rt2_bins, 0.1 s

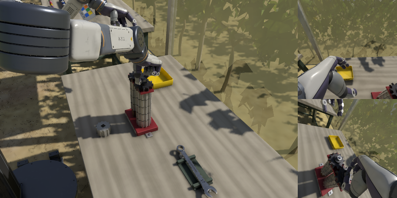R 542 -230 219, -1 0 -100, 82 58 0, 5, tips 18 32 106, 18 60 108, 7 45 62, -10 43 55, -22 42 51. L 574 40 292, 15 -56 -82, -97 -26 0, 72, tips 15 -3 124, 24 -90 125, 6 -90 125, -10 -40 66, -21 -39 60. Base. Camera 274 -877 677, 32 73 -61, 92 -40 1

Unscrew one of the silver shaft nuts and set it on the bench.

0 128 128 128 128 127 150 255 128 128 128 128 128 128 128 128 128 128 128 128 128 128 128 128 128 128 128 128 128 63 128 128 128 128 128 128 128 128 128 128 128 128 128 128 128 128 128 128
